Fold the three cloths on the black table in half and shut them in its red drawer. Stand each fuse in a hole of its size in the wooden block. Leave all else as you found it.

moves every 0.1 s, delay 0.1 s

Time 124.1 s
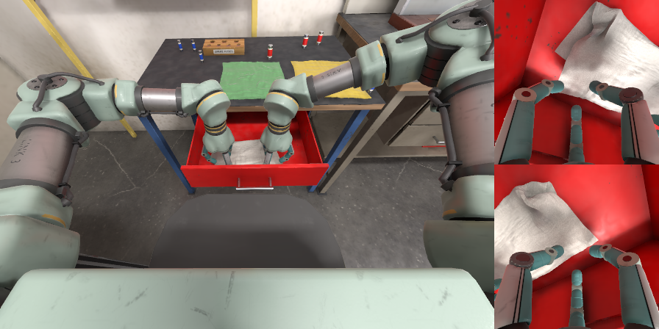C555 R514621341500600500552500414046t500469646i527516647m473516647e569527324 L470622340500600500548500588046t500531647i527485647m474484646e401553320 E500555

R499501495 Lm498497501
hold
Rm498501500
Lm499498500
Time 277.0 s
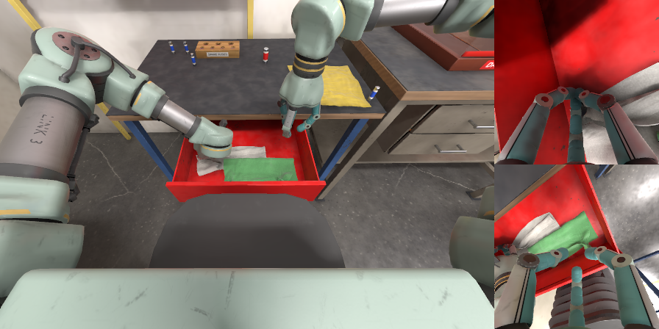C556 R526579337500600500550500413030t500477646i520512646m480512646e588509308 L455626358463576553593532518000t500504647i506495647m494495647e421535324 E500555

L493501495t500489494i489508493m513509492
L494501495t500488493i487509491m514510490
L494501495
L494501495m514510491
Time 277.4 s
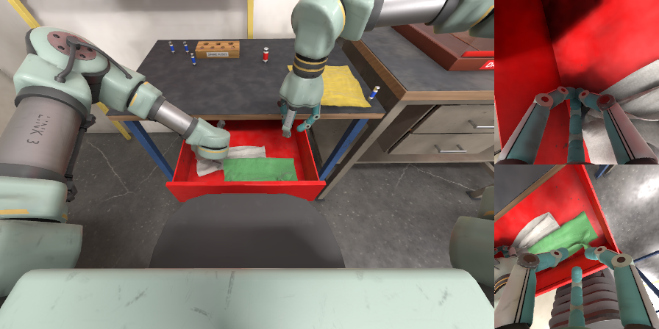C556 R526579337500600500550500413030t500477646i520512646m480512646e588509308 L453626357463576553593532518000t500504647i507495647m494495647e420535323 E500555

L495501495
hold
hold
L498501499
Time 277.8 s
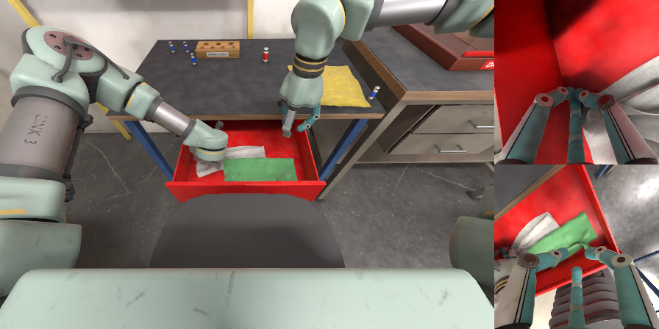C556 R526579337500600500550500413030t500477646i520512646m480512646e588509308 L452626355463576553593532518000t500504647i507495647m494495647e419534323 E500555

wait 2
L499496499
L499490498500499500500
L501482497499497498500t500489494i489508493m512509492
L504476495498494494500t500490495i490507494m511508493
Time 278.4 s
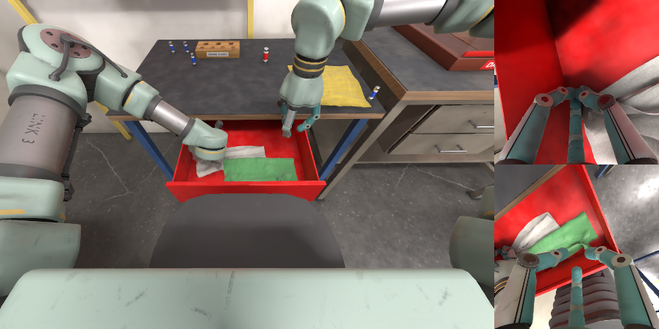C556 R526579337500600500550500413030t500477646i520512646m480512646e588509308 L452625355463576553593532519000t500504647i506495647m494495647e419534323 E500555

L508471491496490490500i489508493m512509492
L511469488495487486500t500488494i488508492m514510491
L513470485494486485500t500491494i489508493m513509492
L515473484495487485500m512509492
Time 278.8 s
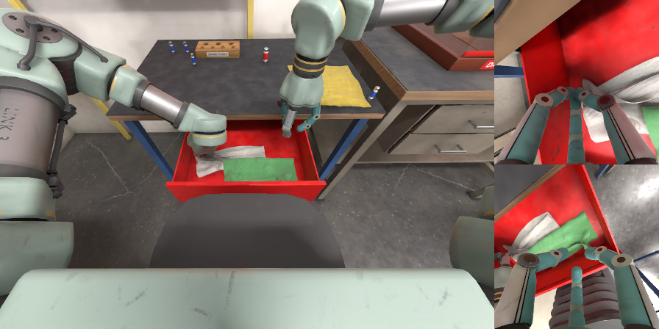C556 R526579337500600500550500413030t500477646i520512646m480512646e588509308 L454616352466582546593523528000t500504647i507495647m494495647e415529321 E500555

L514479485496489487500
L512485487497491490500t500495497i495504497m507505496
L507491491t500496498i496503498m505504497
hold
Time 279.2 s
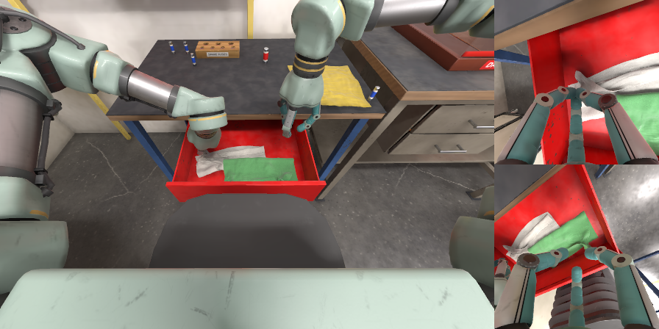C556 R526579337500600500550500413030t500477646i520512646m480512646e588509308 L459609348473588539592511538000t500506647i507496647m494496647e411526319 E500555

L501498497499499499500
hold
Lt500496497m505503496
Li496502497
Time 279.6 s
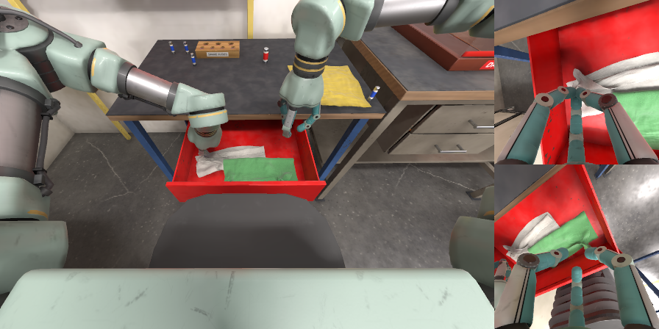C556 R526579337500600500550500413030t500477646i520512646m480512646e588509308 L460608347474589537591510540000t500506647i507495647m494495647e410526319 E500555

R499501499 L499500498499501499500t500499498i498501498m503502498
R499505499 L499500497498502498500t500509500i507496500m494496500
R499511499 L499501495496505497500t500519500i516491500m483490500
R498517498 L498501493493507495500t500522500i518489500m480489500
R498523498 L498502492491509494500t500517500i514492500
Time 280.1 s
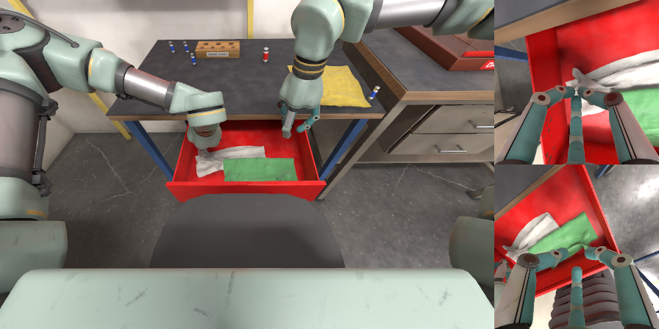C556 R526580337500600500550500413030t500477646i520512646m480512646e588510309 L460608347475590536592510538005t500511646i510494646m492494647e409526318 E500555

R498527497 L498503492489510493500m492496500
R498531498 L498505491488511493500t500503500
R498533497 L498506492487511492500
R498535497 L497507492487512492500t500499500
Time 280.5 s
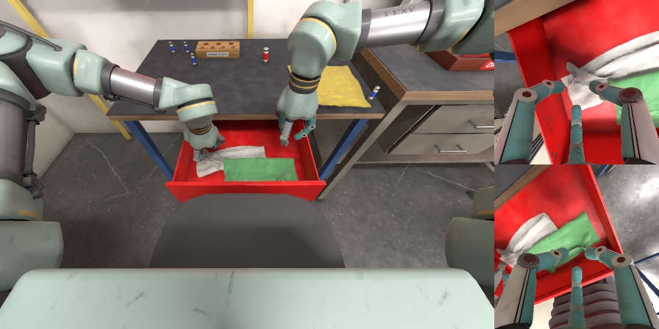C556 R526589337500600500550500413030t500477646i520512646m480512646e588515311 L460609344485595527596507527045t500531647i526485646m474485647e402529316 E500555

R498535497501500500500 L497508493487512492500
R497536498 L497509493488511492500
R498537497 L498510494489510494500
R497538498 L498513494490508496500
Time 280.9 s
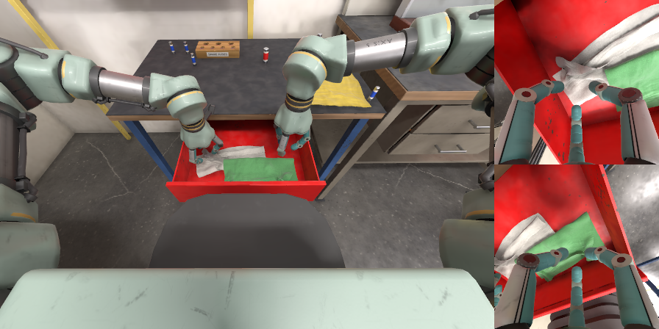C556 R526600337500600500550500413030t500477646i520512646m480512646e588522314 L460612342496599515599502513044t500530647i526485646m474484647e396533314 E500555

R498540498 L499516494492507498500
R498540498 L499519495494506499500
R498538498 L498520496495505500500
R497533498 L498519497496505500500
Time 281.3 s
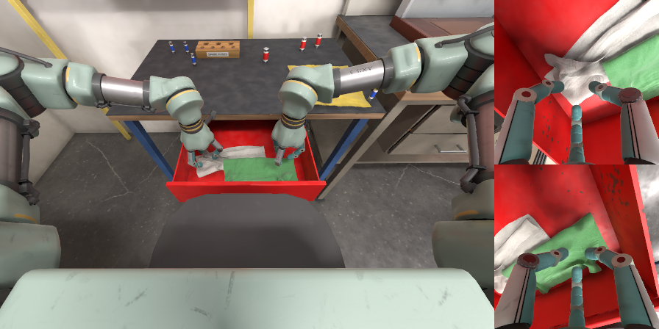C556 R525613337500600500550500413030t500477646i520512646m480512646e587530316 L460617340501600505600499505044t500530647i526485646m474484647e394536313 E500555

R498527498 L498516497497504500500
R498519497 L498512497
L499506498499501500500
hold
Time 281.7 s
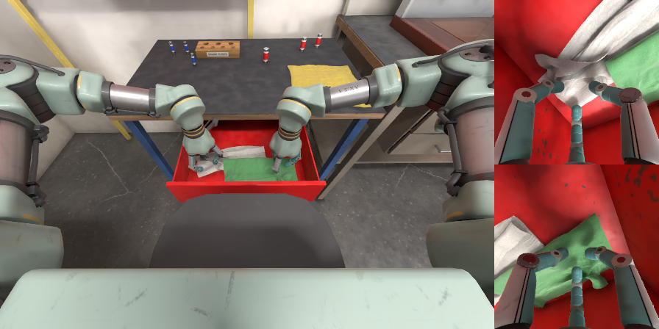C556 R525622336500600500550500413030t500477646i520512646m480512646e586536318 L459622339501600501600499500044t500530647i526485646m474484647e395540314 E500555

L499501499
R499500499
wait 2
R499500499
hold
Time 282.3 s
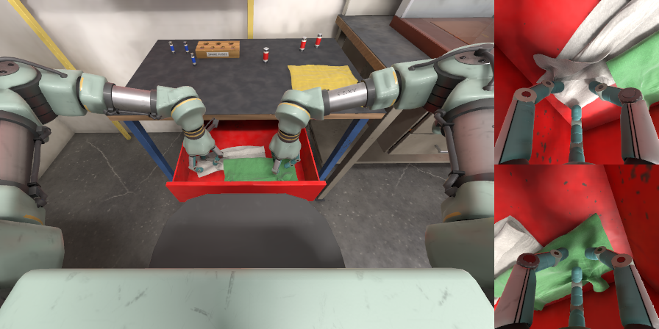C556 R525623336500600501550500413030t500477646i520512646m480512646e586537318 L459623339501600500600499500044t500530647i526485646m474484647e395540314 E500555

R499501499
hold
R499502499
hold
R499502498
hold
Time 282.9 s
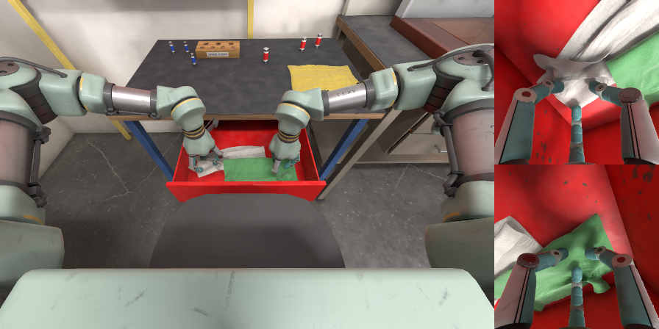C556 R525624336500600501550500413030t500477646i520512646m480512646e586538318 L459623339501600500600499500044t500530647i526485646m474484647e395540314 E500555

R499502498
hold
hold
hold
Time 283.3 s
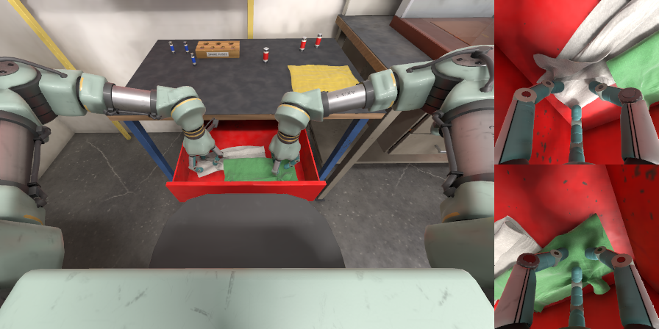C556 R525625336500600501550500413030t500477646i520512646m480512646e586538318 L459623339501600500600499500044t500530647i526485646m474484647e395540314 E500555

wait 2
R499500499 L499502499
R499501499 L499503499
L499504499
L499504498
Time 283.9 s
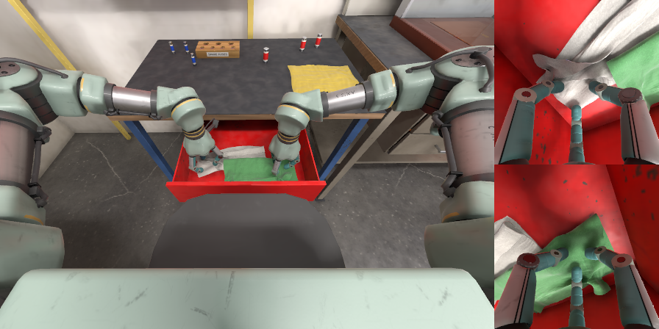C556 R525625336500600501550500413030t500477646i520512646m480512646e586538318 L459623339501600500600499500044t500530647i526485646m474484647e395541314 E500555

L499504498
hold
R499501499
L500501499
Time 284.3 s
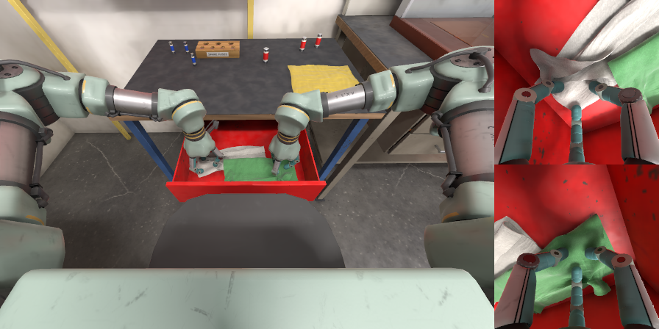C556 R525625336500600501550500413030t500477646i520512646m480512646e586538318 L459625339501600500600499500044t500530647i526485646m474484647e395541315 E500555

hold
L500502499
L499502499
R499500498 L499502499
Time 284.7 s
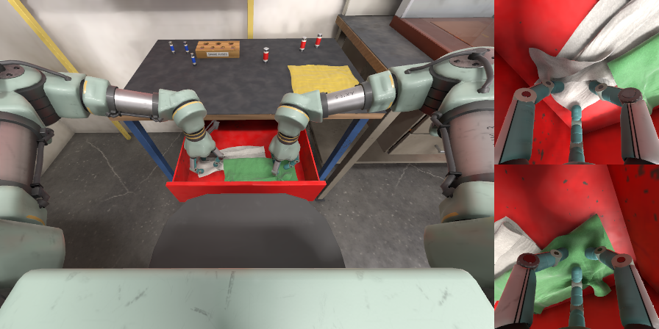C556 R525625336500600501550500413030t500477646i520512646m480512646e586539318 L460625339501600500600499500044t500530647i526485646m474484647e395542315 E500555

R499501498 L499503499
L499503499
Lm500501500
Ri499499500m501499500
Rt500503499i495497498m505497498
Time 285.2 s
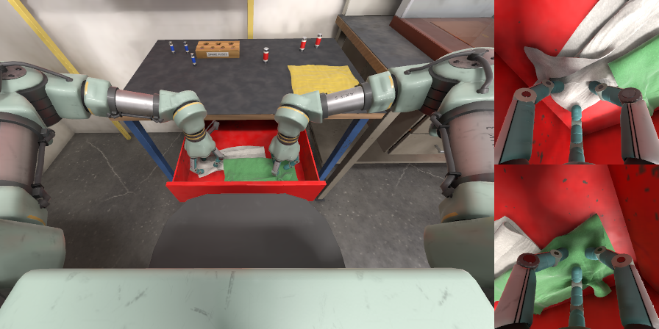C556 R525626336500600501550500413030t500477646i520512646m480512646e586539318 L459626339500600500600500500044t500530647i526485646m474485646e396542315 E500555

R499501499t500506498i491495496m509495496
Rt500507498i491495496m509495496
Rt500497502i504502502m496502502
Rt500495502
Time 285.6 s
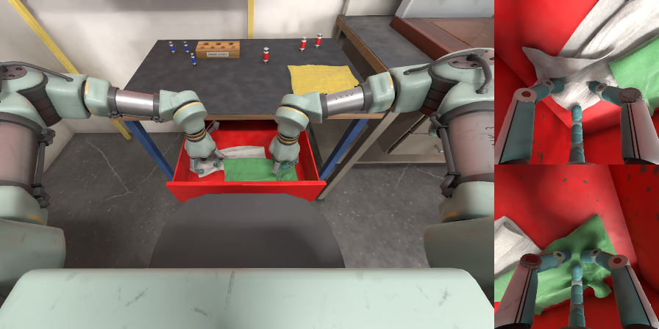C556 R525626336500600501550500413014t500483644i512507643m488507643e586539318 L459626339500600500600500500044t500530647i526485646m474485646e396542315 E500555

Lt500495500i496502500m504502500
R499501499t500497501 L499502499
Rt500498501i503502501 Lt500495500i496502500m504502500
Rt500498501i503502501m497502501 L499503499t500499500i499501500m501501500
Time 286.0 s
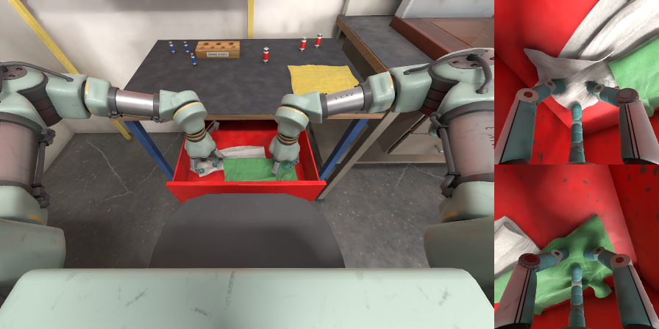C556 R525626336500600501550501413026t500478646i518510646m482511646e586539318 L459626339500600500600500500037t500526647i523486646m477487646e396542315 E500555

Ri504502501 Lt500496499i496503499m504502499
R500500499t500497501 Lt500493498i492505497m508505498
Ri504502501m497502501 Lt500492497i490506496m509506497
R500501499m496502501 Lt500493498i492505497m508505497
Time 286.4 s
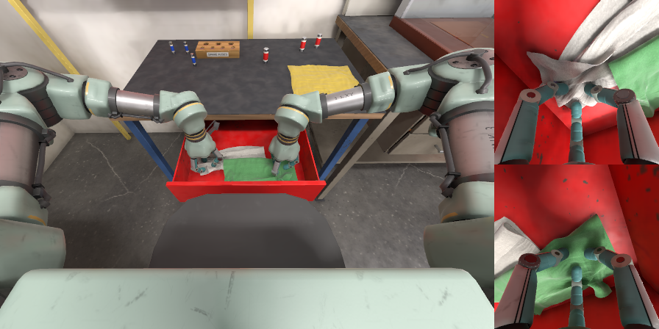C556 R525626336500600501550501413029t500478647i519511646m481511646e586539319 L459626340500600500600500500025t500521645i518490645m483490645e396542315 E500555

Lm504502499
R499501498 L499502498t500499501i500500501m500500501
Lt500501501i502499502m498499502
Rm498501501 Li503498502m497498502
Ri502501501 L499503499
Lt500502502m497498502
Li502499502m496498502
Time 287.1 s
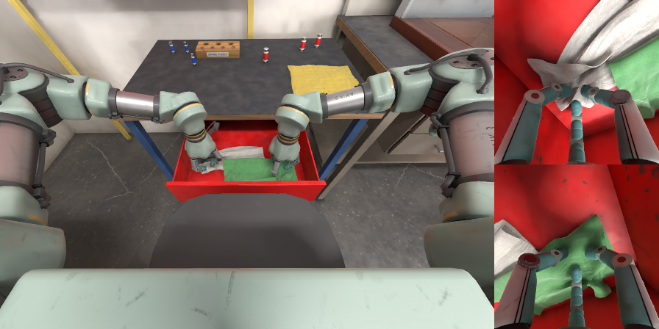C556 R525626336500600501550501413031t500477647i521512647m480512646e586539318 L459626339501600500600499500016t500516645i514491644m487492644e396543315 E500555

R499501499 Lt500503502i503499502
Ri501501501 Lt500503501
L498503498i502499501
Rt500499500 Lt500502501
Rm499501502 L499502498
Lm497498502
hold
R499501499t500501500 Li502499501
Rm498501501
hold
Ri500501500m498501500
Lt500501501i500500501m499499501
Ri500500501 Lt500497499i496502498m503502499
R499500498i500500501 Lt500494498i492504497m507504497
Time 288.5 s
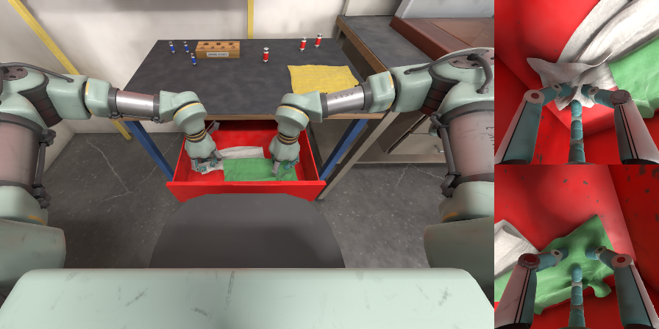C556 R525626336500600501550500413031t500477647i520512647m480512647e586539318 L460626339501600500600499500018t500517645i515491645m485491645e396542315 E500555

Ri500499500
R499501498m499500500 Li494503498m505503498
Lt500497499i496503498m504502499
hold
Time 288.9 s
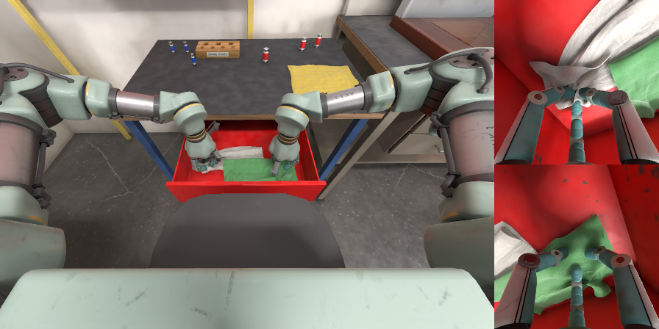C556 R525626336500600501550500413030t500477647i520511647m479512647e586539318 L460626339501600500600499500008t500512644i510494644m490494643e396543315 E500555

Ri501501500 Lt500496499i496503498
Lt500497499
Li497502499m503502499
Lt500499500i498501500m502501500
Rm500500501 Li499500500m501500500
Lt500500501i500500501m499500501
Lt500497500i497502499m503502499
Lt500492497i491506495m509505495
Rm499500500 L498501499t500488494i486509491m514508491
Ri499500500 Lt500488494i485509491m515509491
hold
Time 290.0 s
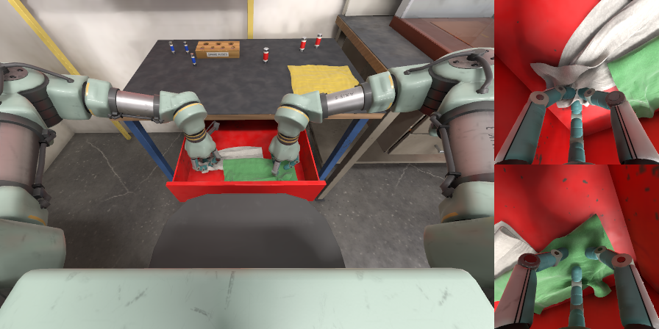C556 R525626336500600500550500413030t500477647i520512647m480511647e586539318 L460626339501600500600499500005t500511645i509495644m490494644e396543315 E500555

Lm514508492
hold
Lt500488494
hold
L499500499
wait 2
L499497499
Ri501500500 L499492500
Rm500501500 L498485502501500500500m515508491
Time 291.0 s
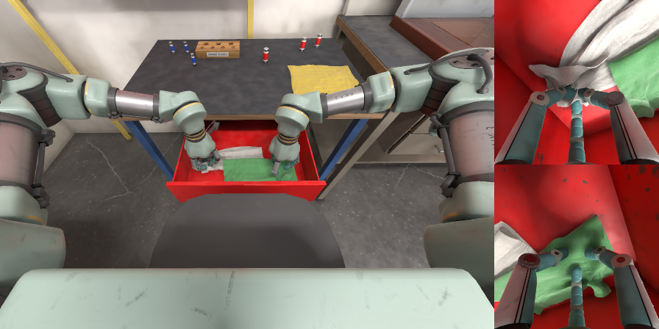C556 R525626336500600500550500413030t500477647i520512647m480511647e586539318 L459626339501600500600499500005t500510645i509495644m491495644e395542315 E500555

L496479504502500500500
L495474505503500501500
L494471506503500501500
L494470507
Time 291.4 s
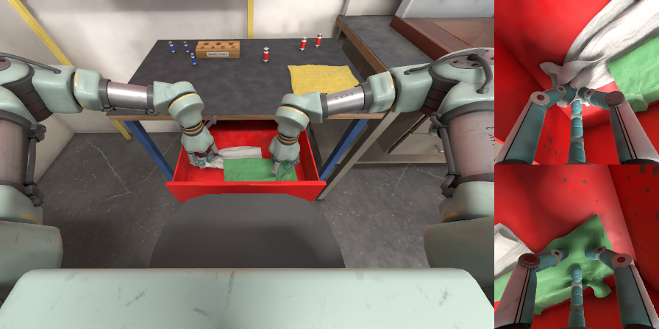C556 R525626336500600501550500413030t500477647i520512646m480512646e586539318 L458619341500600502600500500005t500510645i509495644m491495644e395539314 E500555

L492470507502500500500
L491470508503500500500
R499501499 L490470509
L489471509503500500500
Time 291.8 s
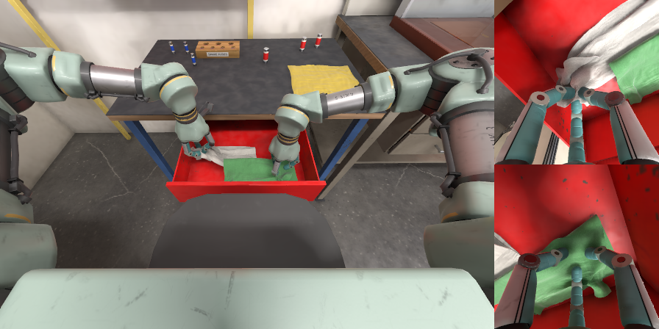C556 R525626336500600501550500413030t500477647i520512646m480512646e586539318 L456610344500600505600500500005t500510645i509495644m491495644e393532312 E500555

L488471510
Rm499500501 L486472510502500500500
L485472511502500500500
Ri500500501 L486472511503500500500
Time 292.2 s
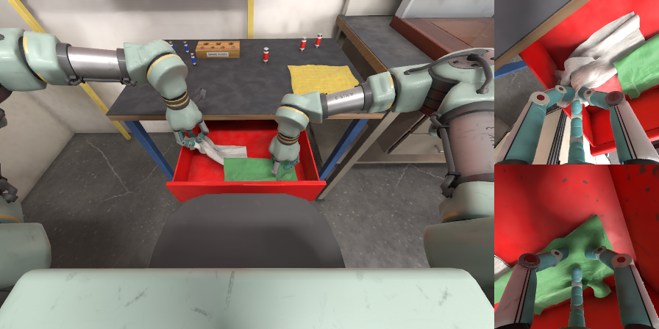C556 R525626336500600501550500413030t500477647i520512646m480512647e586539318 L453601347500600507600500500005t500510645i509495644m491495644e391527309 E500555

L487472510
L487471510502500500500
L487471511502500500500
R499500499 L488470511502500500500
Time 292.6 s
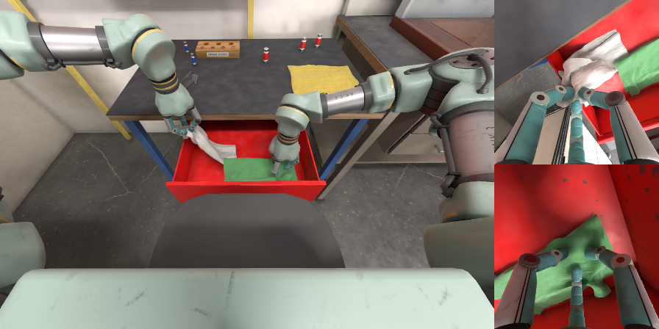C556 R525626336500600500550500413030t500477647i520511647m480512647e586539318 L449591351500599510600500500005t500510645i509495644m491495644e389522306 E500555

L488470511502500500500
L489470510502500500500
R499501499 L490470509502500500500
L493470506
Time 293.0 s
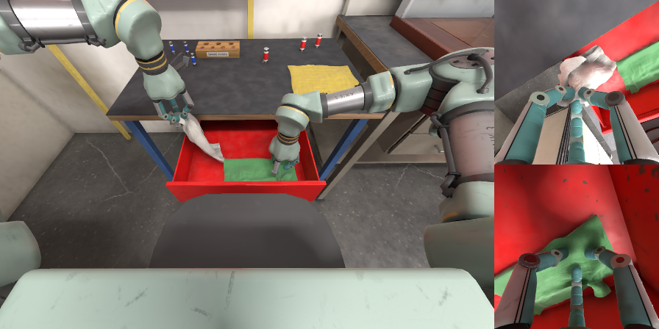C557 R529629333500600500551500414030t500477647i520511647m480512647e590542316 L449585351500599512600500501005t500510645i509495644m491495644e392521299 E500555

Rm500500499 L496470504502500500500
R499500499i501500500 L500470502
L504471500
L509471499
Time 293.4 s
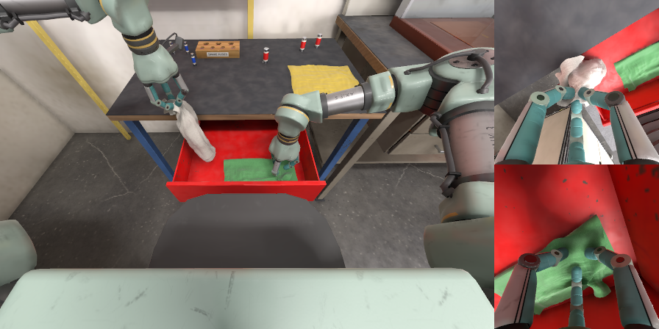C557 R529629333500600500551500414030t500477647i520511647m480512646e590542316 L448576353500599514600500501005t500510645i509495644m491495644e393516297 E500555

R499501499m500500501 L513471498
Ri501500500 L515473497
L516475497
L515480496
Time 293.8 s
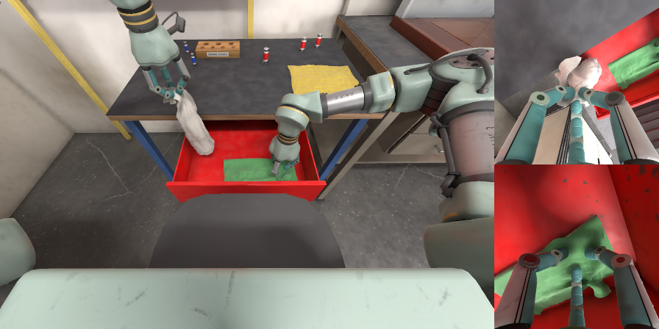C557 R529629333500600501551500414030t500477647i520512647m480512647e590542316 L452567353500599514600500501005t500510645i509495644m491495644e396511296 E500555

L512485497
L508491497
hold
hold
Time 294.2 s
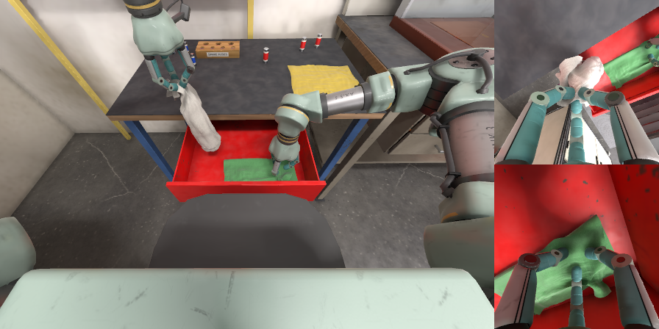C556 R525626336500600501550500413030t500477647i520512647m480511647e586539318 L452559356500599514600500500005t500510645i509495644m491495644e395504302 E500555

L499499499
Ri501500500
hold
Rm499500500
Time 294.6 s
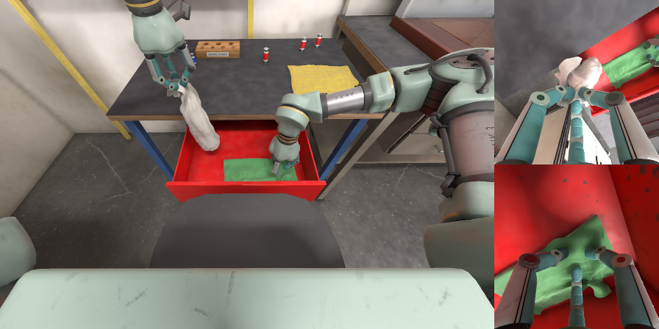C556 R525626336500600500550500413030t500477647i520512646m480511647e586539318 L453558356500599514600500500005t500510645i509495644m491495644e396504302 E500555

hold
hold
hold
Rt500499500
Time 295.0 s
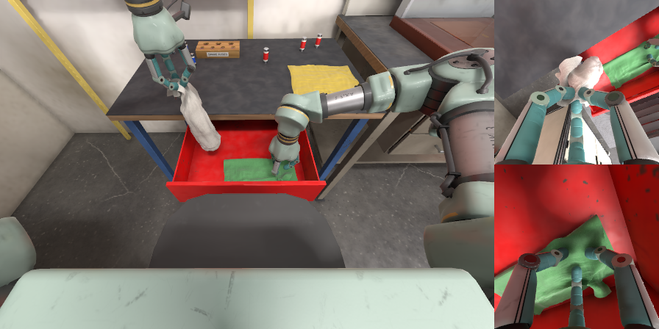C556 R525626336500600501550500413030t500477647i520512646m480511646e586539318 L453558356500599514600500500005t500510645i509495644m491495644e396504302 E500555

hold
hold
hold
hold
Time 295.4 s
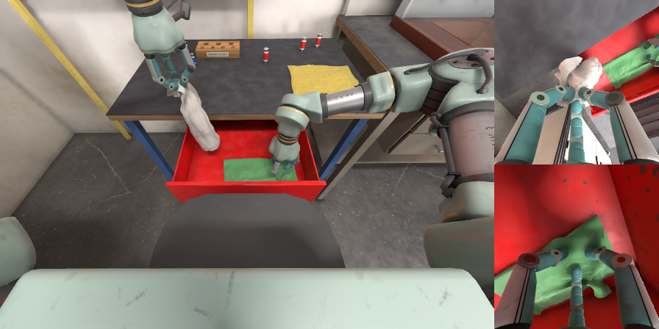C556 R525626336500600501550500413030t500477646i520512646m480511646e586539318 L453558356500599514600500500005t500510645i509495644m491495644e396504302 E500555

hold
hold
hold
hold
R499499499 L499498498500497500500
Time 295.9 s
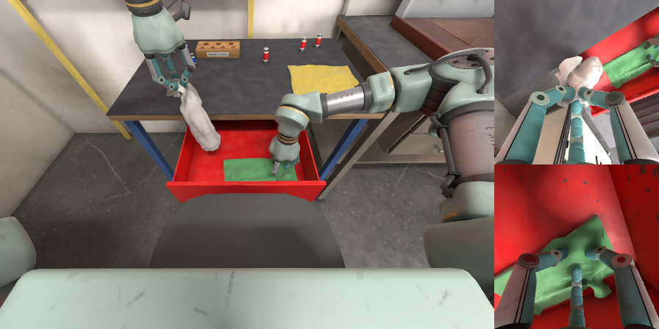C556 R525626336500600501550500413030t500477646i520512646m480511646e586539318 L453558356500599514600500500005t500510645i509495644m491495644e396504302 E500555

R499498499m499501501 L499495499500493499500
R499496499 L499490499500488498500
R499494498 L499486499501484497500
R499492498i499500500 L499483499501480496500
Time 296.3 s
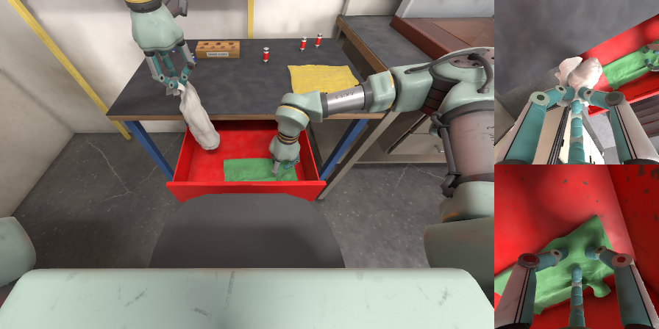C556 R525625336500600501550500413031t500476647i520511646m479512647e586539318 L453556356500599514600499508005t500510645i509495644m491494644e396503301 E500555

R499491498t500501500m501499499 L499482499501477496500
R499492499 L499481499501475496500
R499492499 L498481499501474496500
R499493499 L498481500501474496500
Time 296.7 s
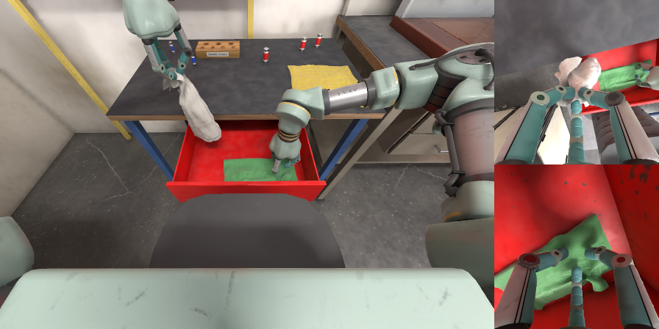C556 R525623336500600501550500413030t500477646i520511646m480511646e586537318 L453551356500599515594495533005t500510645i509495644m491494644e397501300 E500555

R499492499 L498482500501474496500
R499493499 L498482501501474496500m514509491
R499493499 L499483500502474496500
R499494498499501499500 L499483501502474496500
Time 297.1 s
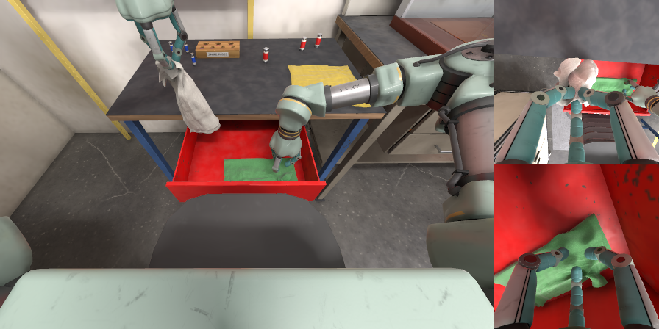C556 R525621336500600501550501413029t500477646i520511646m480511646e587536318 L452545357500599516581490558004t500510645i509495644m491494644e398498299 E500555

R499494498499502497500 L498483501502475495500
R499495498499504496500 L497482501503475495500
R499495498499505495500 L497482502503475494500
R499495497499505495500 L497481503503474494500
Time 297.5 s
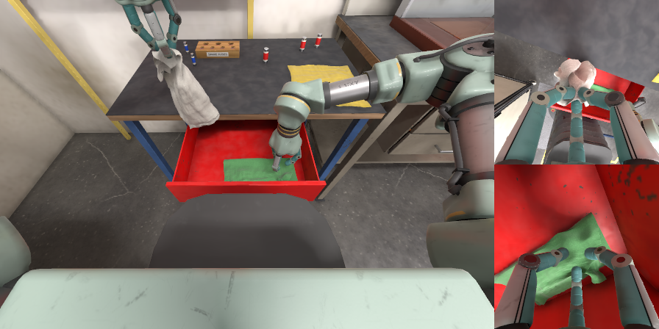C556 R525619336503600500548498412029t500477646i520511646m480511646e585534318 L452539358500598519561485578004t500510645i509495644m491495644e399496298 E500555

R499495496499505495500 L497482503503474494500
R498495496499505495500 L496482504503474494500
R498495496498505495500 L496484504503475494500
R498496496498505495500 L496485505503475494500
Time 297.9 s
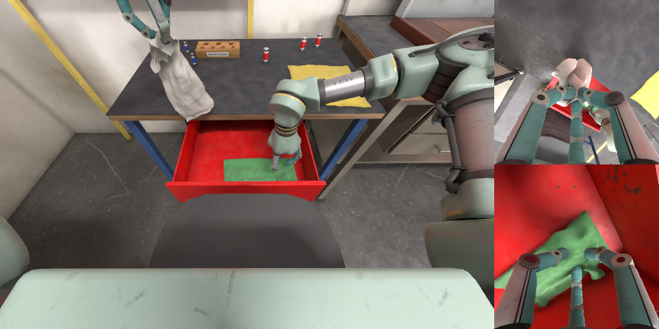C556 R525617335508600498543495410029t500477646i520511646m480511646e582532319 L451533360501598522535479591004t500510645i509496644m491495644e400494297 E500555

R498496495498505495500 L496487506503475494500
R499497495499505495500 L496489507503475495500
R499497495499505495500 L496491507503475494500
R499497495499505494500 L495495507504475494500
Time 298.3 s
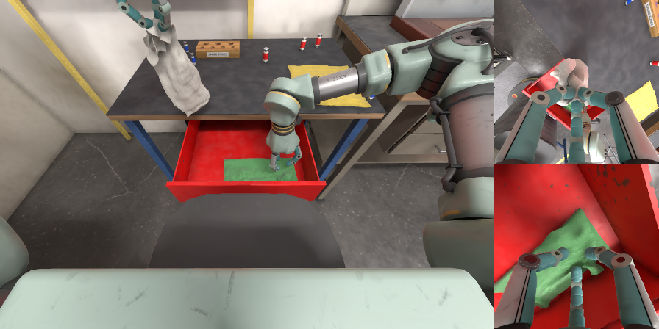C556 R525616334513599495537491408029t500477646i520511646m480511646e579531320 L450529362501597525507475596004t500510645i509496644m491495644e401493297 E500555

R498498495498506493500 L495497508504475493500
R498498495498507492500 L494499510505476492500
R498499494498507492500 L494500512505476491500
R499499494498507492500 L494500514505476491500
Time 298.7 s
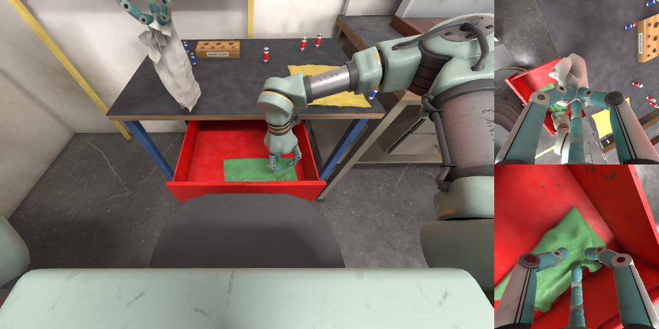C556 R525616333520598492530486406029t500477646i520511646m480511646e575530321 L449528366501595530479471593004t500510645i509496644m491495644e401493297 E500555

R499499493498508493500 L494500515505476491500
R499499493498508493500 L494500516505476491500
R499499493498508492500 L494500517506476491500
R499499493497507492500 L494500518506476491500
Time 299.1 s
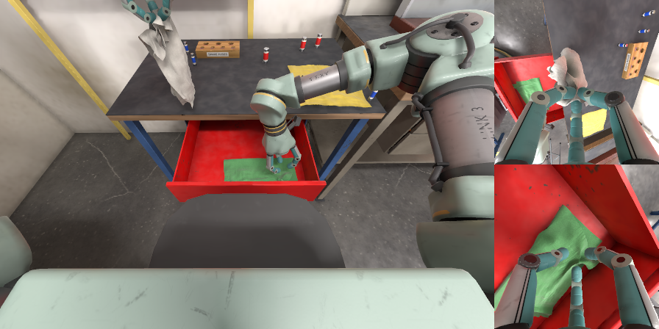C557 R529619328527596488522482404029t500477646i520511646m480511646e575533320 L451531367501594535451470582004t500510645i509496644m491495644e405499294 E500555

R499499493497507492500 L495501518506476491500
R499499492498507492500 L495500518506476490500
R500500492498508492500 L496500518506476490500
R500500491498508492500 L496501518506477489500
